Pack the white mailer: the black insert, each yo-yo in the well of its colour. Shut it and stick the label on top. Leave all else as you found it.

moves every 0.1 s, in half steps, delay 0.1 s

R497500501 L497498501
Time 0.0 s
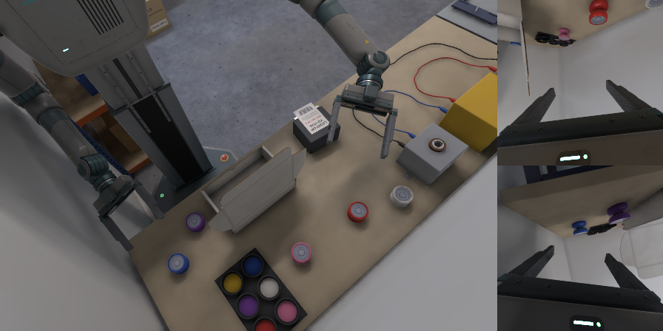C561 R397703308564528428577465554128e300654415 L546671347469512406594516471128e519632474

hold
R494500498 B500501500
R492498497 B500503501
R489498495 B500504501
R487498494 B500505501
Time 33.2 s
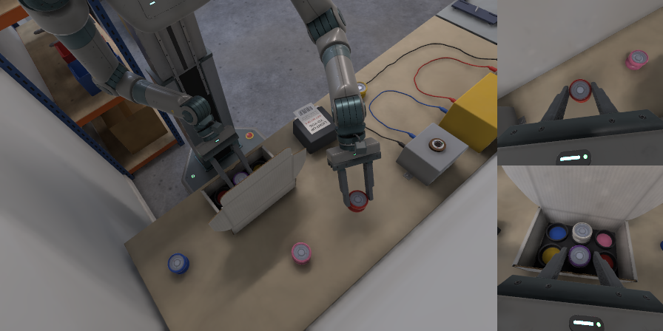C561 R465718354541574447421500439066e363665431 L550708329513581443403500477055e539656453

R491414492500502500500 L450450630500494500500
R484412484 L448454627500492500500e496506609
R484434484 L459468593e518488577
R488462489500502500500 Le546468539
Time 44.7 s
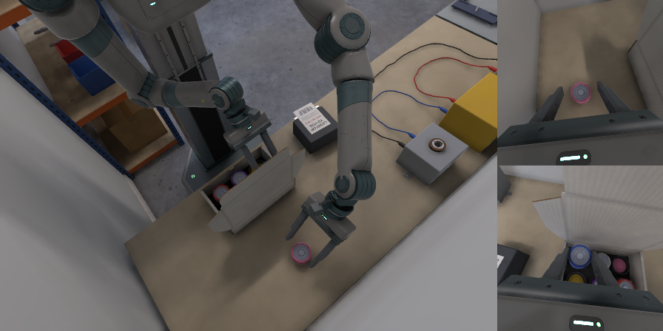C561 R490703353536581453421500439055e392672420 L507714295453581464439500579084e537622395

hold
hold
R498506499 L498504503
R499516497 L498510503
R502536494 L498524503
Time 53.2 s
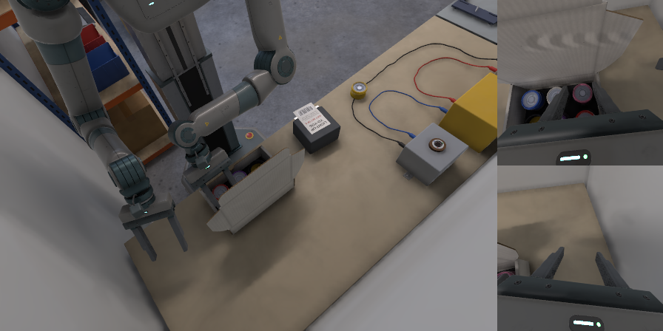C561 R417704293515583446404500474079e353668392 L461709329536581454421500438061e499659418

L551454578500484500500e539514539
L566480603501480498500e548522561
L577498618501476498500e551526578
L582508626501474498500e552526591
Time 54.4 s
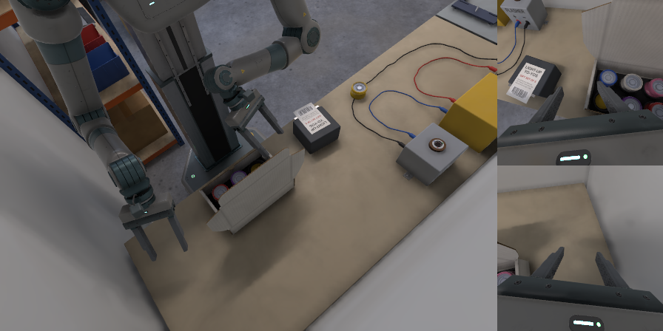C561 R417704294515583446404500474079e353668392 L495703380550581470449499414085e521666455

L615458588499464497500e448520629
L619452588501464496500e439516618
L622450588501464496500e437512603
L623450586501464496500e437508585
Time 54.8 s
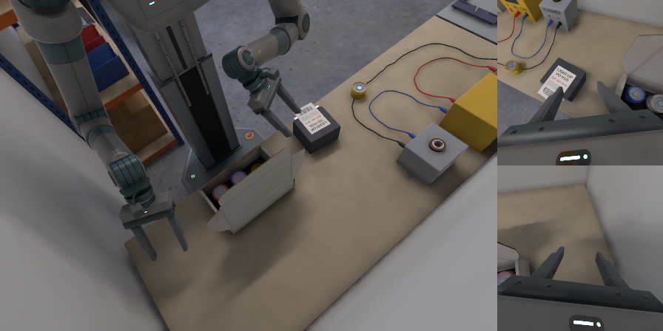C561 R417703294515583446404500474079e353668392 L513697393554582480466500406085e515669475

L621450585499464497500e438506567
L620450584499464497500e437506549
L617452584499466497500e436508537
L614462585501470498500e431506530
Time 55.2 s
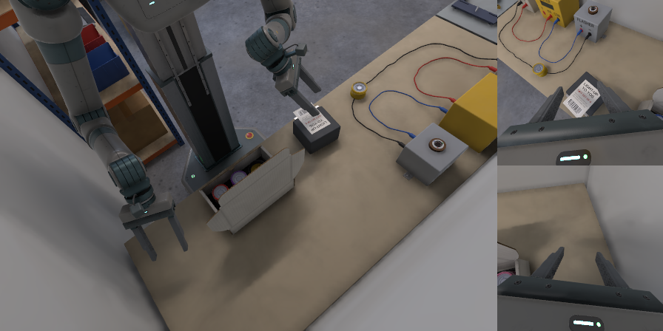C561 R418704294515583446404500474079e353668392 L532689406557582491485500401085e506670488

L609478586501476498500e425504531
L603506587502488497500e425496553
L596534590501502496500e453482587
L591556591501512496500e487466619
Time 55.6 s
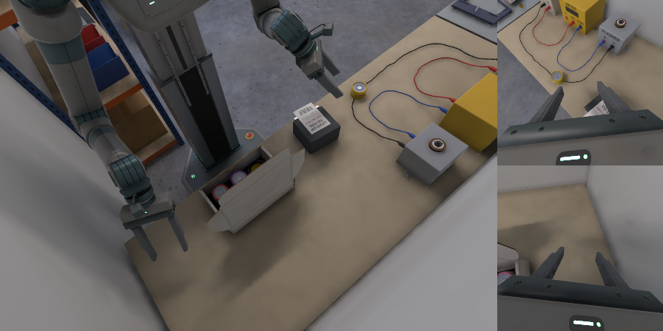C561 R418704293515583446404500474079e353668392 L549687419558582498496500400085e495670493

L589570590499518497500e518450638
L586576587498520499500e531438640
L584578586500520500500e538432630
L578578574500518500500e536438607
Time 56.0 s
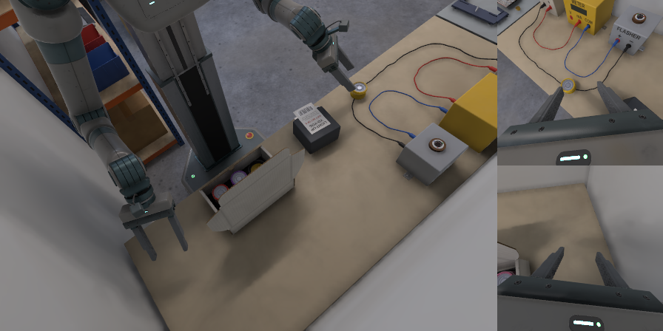C561 R418703294515583446404500474079e353668392 L563698434558581493487500401085e495664513

L570578560500514500500e533448580
L553570539498510499500
L537558520
L520540509
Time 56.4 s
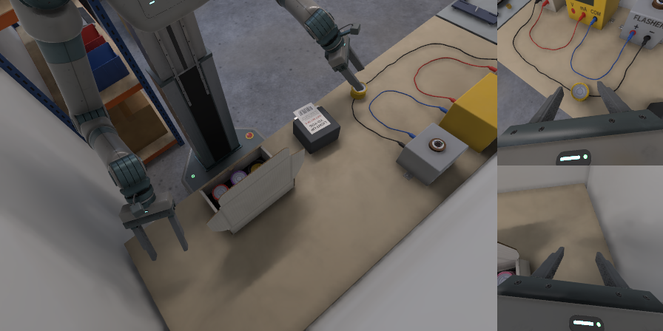C561 R418703294515583446404500474079e353668392 L574710443558581488479500402085e500656528

L509524504
hold
hold
hold
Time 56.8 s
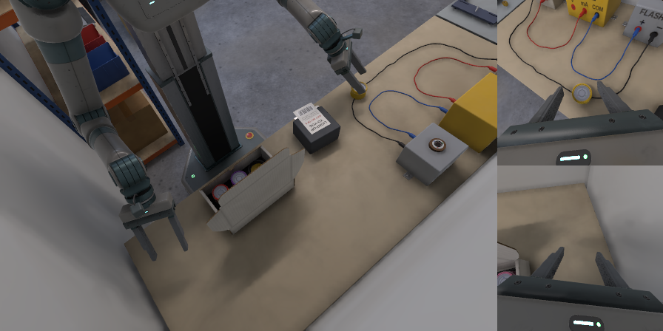C561 R418703294515583446404500474079e353668392 L576714443558581488479500402085e501655528

hold
hold
hold
L497498501
L496498499
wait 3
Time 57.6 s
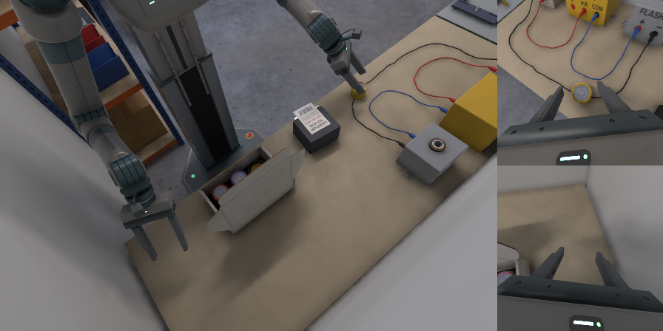C561 R418703294515583446404500474079e353668392 L575714443558581488479500402085e500655528

hold
L499506502
L499512502
L497526501
L496534499
L496534499
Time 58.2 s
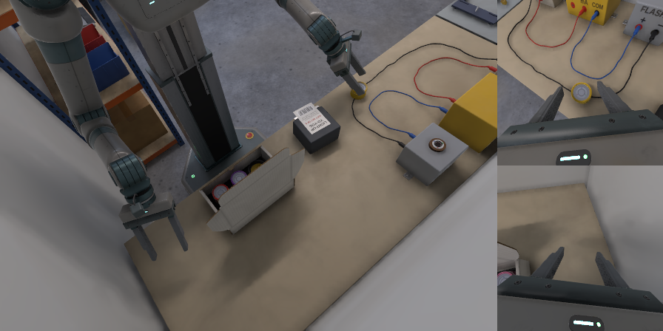C561 R418703294515583446404500474079e353668392 L575716443558581488479500402085e500655528

L497528501
hold
hold
hold
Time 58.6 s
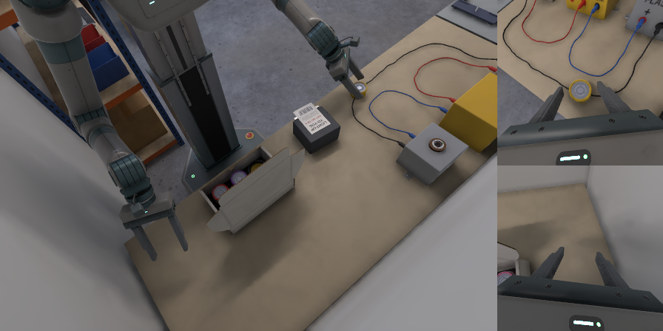C561 R418703294515583446404500474079e353668392 L575721443558581488479500402085e498657526

hold
L499500502500500500465
hold
hold
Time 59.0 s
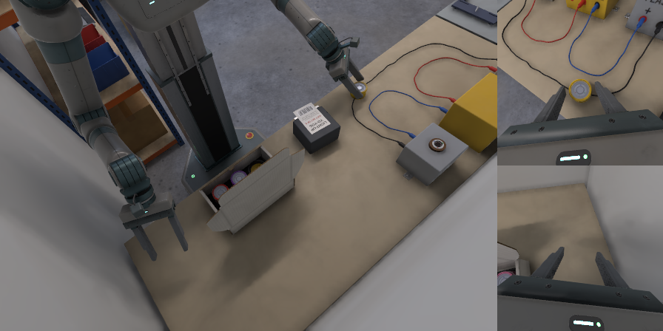C561 R418703294515583446404500474079e353668392 L575721443558581488479500402058e498657526

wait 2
L499498502500500500494
L499492502
L499482502
L497460498
L494436491500502500500e520492509
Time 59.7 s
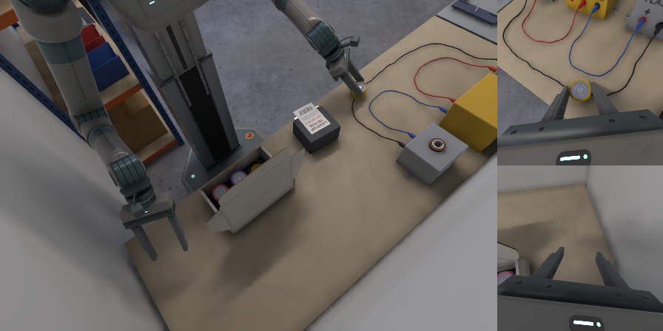C561 R418703294515583446404500474079e353668392 L575720443558581488479500402055e498656527

L486422474500506500500
L476420447500512500500
L461428418500518500500
L450436396500524500500
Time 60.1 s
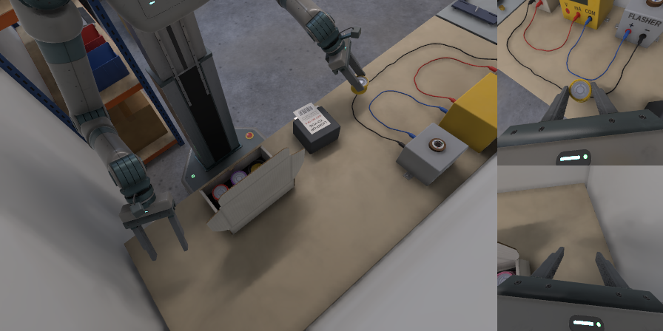C561 R418703294515583446404500474079e353668392 L573709438557581485475500403055e501656527

L443444381500526500500e530530431
L439448376500528500500e530532421
L431454381500528500500e519534419
L420464390500524500500e500536418
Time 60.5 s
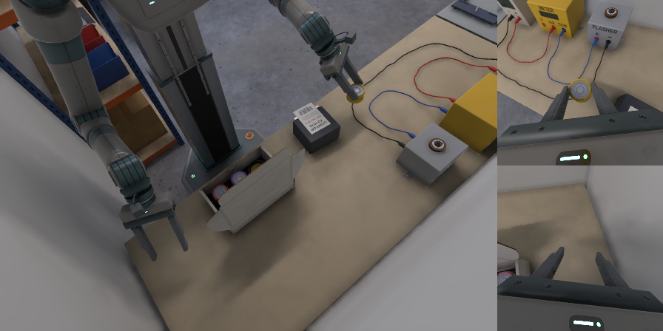C561 R418703294515583446404500474079e353668392 L564700419555581478462501408055e506661516

L405474402499520502500e476536421
L390484413499514502500e456536426
L379492422497512501500e439534430
L374498426498510499500e430532433
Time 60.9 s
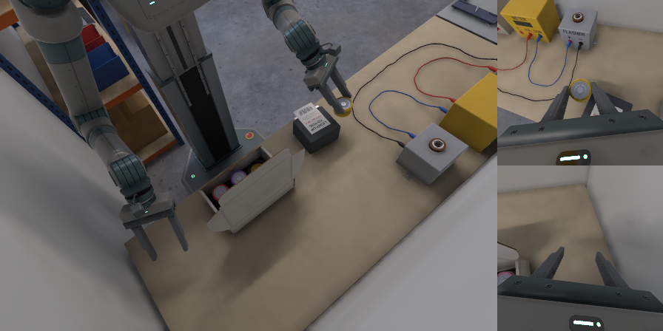C561 R418703294515583446404500474079e353668392 L549696403552581472452500412055e504666504

L371500427500510500500e424528434
L373500428500510500500e424522431
L373500428499510502500e422518433
L371500429499508502500e421514434
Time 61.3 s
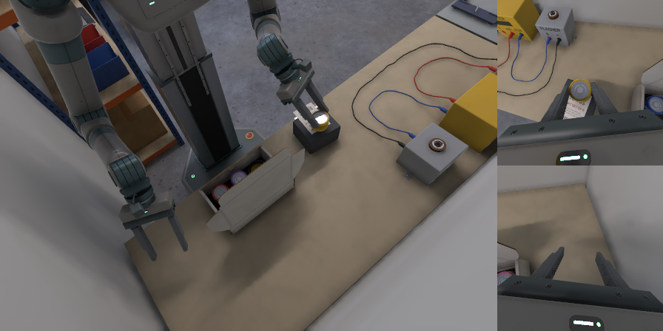C561 R418703294515583446404500474079e353668392 L529697391550581470448501415055e492671493

L370500431499512502500e425510439
L369502433499516502500e431506446
L368506434500522500500e443502456
L366510438500530500500e455500467
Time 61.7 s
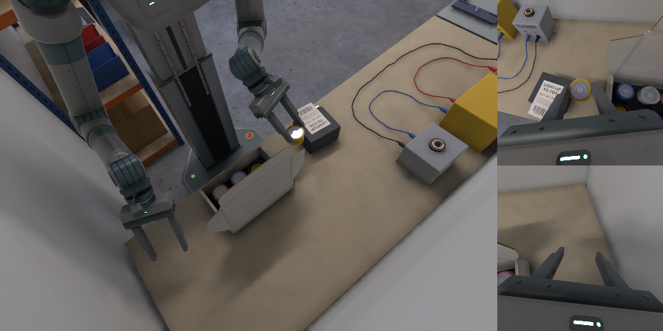C561 R417704294515583446404500474079e353668392 L509697380548581466442500418055e480673483

L365514442500536500500e467498478
L369518447499540502500e475500483
L387518457499536502500e485500487
L413518468499528502500
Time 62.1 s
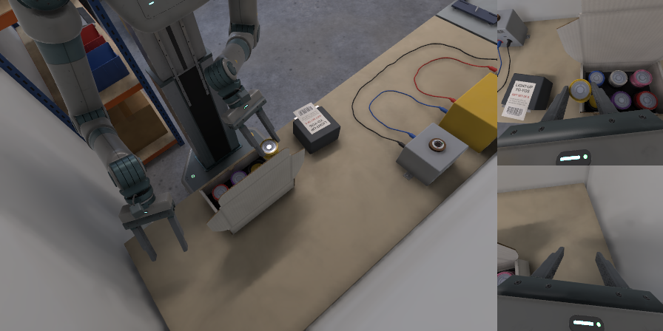C561 R417704293515583446404500474079e353668392 L488700370541581458428501431055e473673478

L444516479499520502500
L471512490
L487508498
L496504502
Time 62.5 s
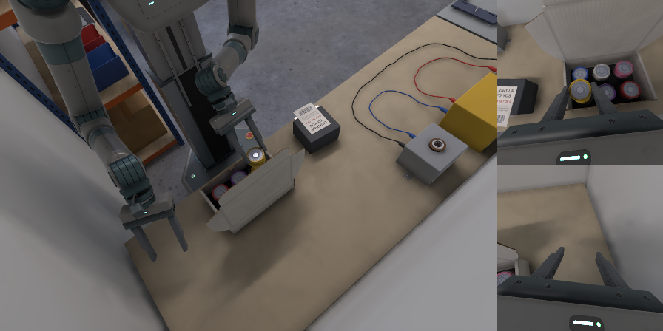C561 R417704293515583446404500474079e353668392 L479702366536581454421500439055e472673476

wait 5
L502498504
hold
hold
Re512504508
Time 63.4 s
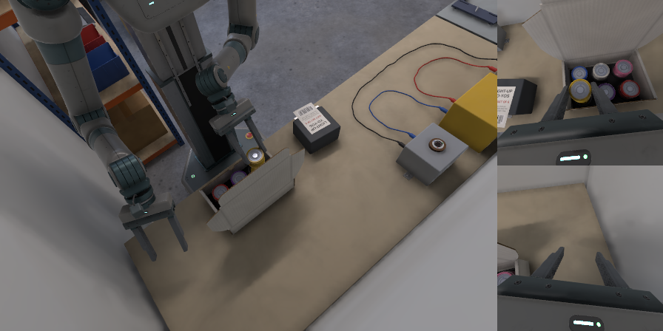C561 R417704293515583446404500474079e353668392 L478703366535581454421500439055e472673477

Re533512522
Re556518535
Re570520543
Re576520545
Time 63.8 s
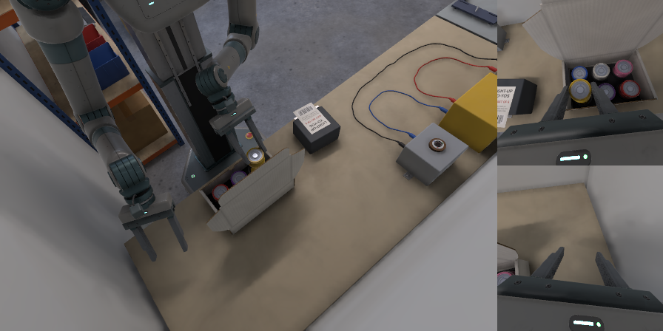C561 R417704293515583446404500474079e357669394 L479703366536581454421500439055e472673477

Re577516540
hold
hold
hold
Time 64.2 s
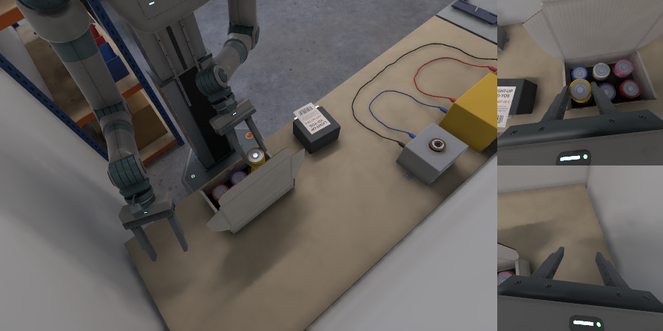C561 R418703293515583446404500474079e368672401 L479703367535581454421500439055e472673477

R499498502
hold
hold
R504496505500496500472 L501506503
R510494510502488501500 L498518503
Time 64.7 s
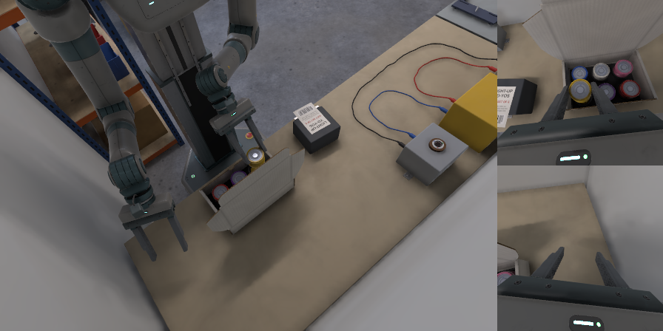C561 R417704293515583446404500474079e369672401 L479703366535581454421500439055e472673477

R522488515502478504500 L498536503
R531484521504466505500 L496554502
R539482524505458506500 L498562503
R541480528505454506500 L498564503e512500511
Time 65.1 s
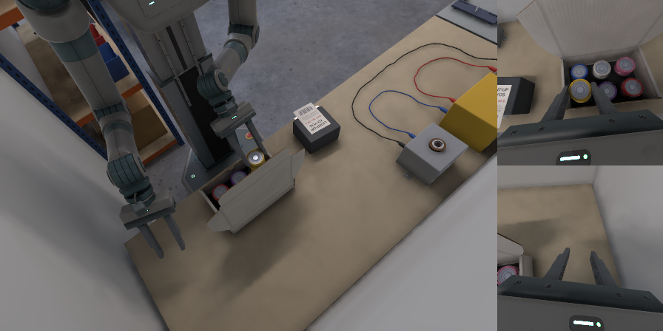C561 R420702295519584449407499464051e366672399 L478708367536581454421500439055e473673478

R545480530505450506500 L498554503
R545478530505450506500 L499544502
R546478531505450506500e471488444 L501530503
R544478532505450506500e474488442 L501520503
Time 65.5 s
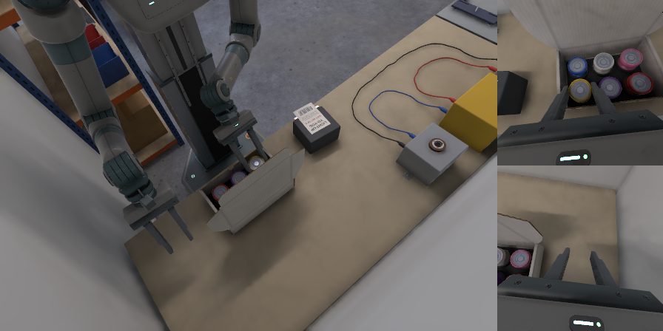C561 R427700299528586457419497441051e359670391 L478717366536581454421500439055e474673480

R545478533505450506500e478486439
R544478532505450506500e482484434 L501504503500500500510
R544478532507450507500e487484431 L501502503500500500506
R541480533507450507500e491484431
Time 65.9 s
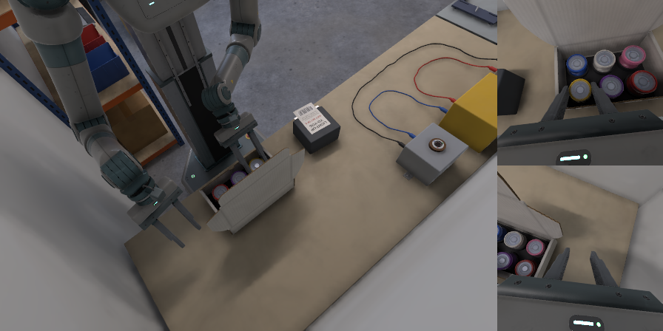C561 R434696304535588468438496422051e356668382 L478720366536581453421500439063e474673480

R541480533507450507500e498484431 L501498503
R540480530505452506500 L499494502
R543484522504460505500 L499484502
R546490514503470502500 L499472502
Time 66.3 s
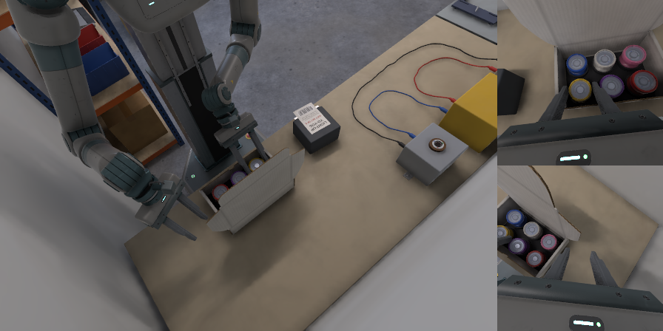C561 R441694308538591481462497408051e355665371 L478720366536581454421500439061e474673480

R547498505503482502500 L499450502
R544502499 L501428503500502500500
R538504497 L506410502501506498500e504502483
R527504496 L517406504503510499500e519504479
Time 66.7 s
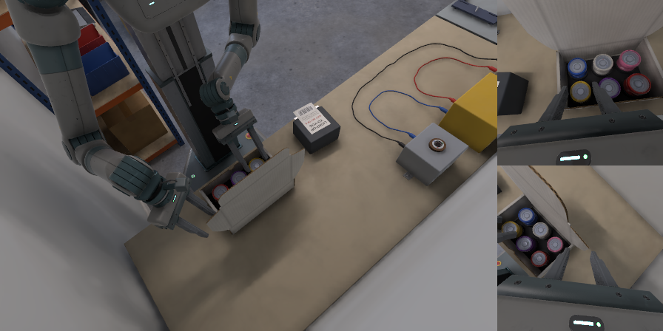C561 R448693310538592488474498403051e360664364 L478713366535581453421500439061e473673479

R518500498 L534422506506522499500
R509500501 L551446510508532498500
L564470512511542498500
L573482513513546499500
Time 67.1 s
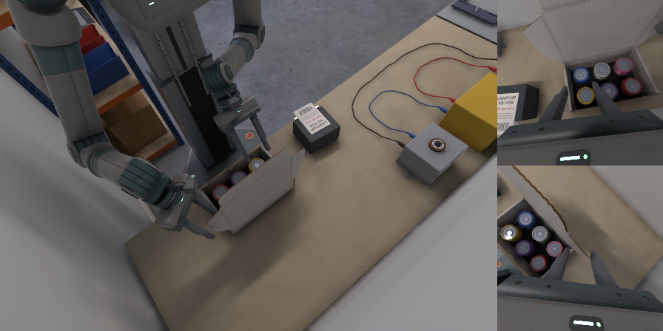C561 R451694309538592488475498403051e363665363 L482701367531582452415502448061e479674477

L576488513513548499500
L576490516514550497500
L576490516514550497500
L578492517514550497500
